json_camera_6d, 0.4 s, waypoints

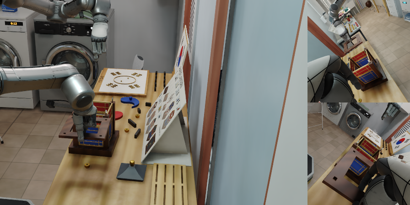R -234 113 1328, -4 91 41, 5 -41 91, 13, tips 16 31 122, 18 70 123, 7 49 68, -11 46 60. L -248 -198 1745, -4 91 41, -9 -42 90, 17, tips 15 -27 134, 16 -75 136, 7 -46 80, -11 -44 71. Base. Camera 842, 4 -91 -41
{"right": {"position": [-0.234, 0.113, 1.328], "rotation": [-0.998, -0.059, 0.032, 0.053, -0.407, 0.912], "gripper": 0.013, "thumb": [0.016, 0.031, 0.122], "index": [0.018, 0.070, 0.123], "middle": [0.007, 0.049, 0.068], "ring": [-0.011, 0.046, 0.060]}, "left": {"position": [-0.248, -0.198, 1.745], "rotation": [-0.995, 0.000, -0.097, -0.088, -0.416, 0.905], "gripper": 0.017, "thumb": [0.015, -0.027, 0.134], "index": [0.016, -0.075, 0.136], "middle": [0.007, -0.046, 0.080], "ring": [-0.011, -0.044, 0.071]}, "base": [0.000, 0.000, 0.000]}

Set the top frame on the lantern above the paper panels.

{"right": {"position": [-0.233, 0.033, 1.388], "rotation": [-0.996, -0.069, 0.054, 0.078, -0.413, 0.908], "gripper": 0.000, "thumb": [0.021, 0.053, 0.114], "index": [0.022, 0.051, 0.113], "middle": [0.007, 0.049, 0.068], "ring": [-0.011, 0.046, 0.060]}, "left": {"position": [-0.248, -0.198, 1.745], "rotation": [-0.995, 0.000, -0.097, -0.088, -0.416, 0.905], "gripper": 0.017, "thumb": [0.015, -0.027, 0.134], "index": [0.016, -0.075, 0.135], "middle": [0.007, -0.047, 0.080], "ring": [-0.011, -0.043, 0.070]}, "base": [0.000, 0.000, 0.000]}
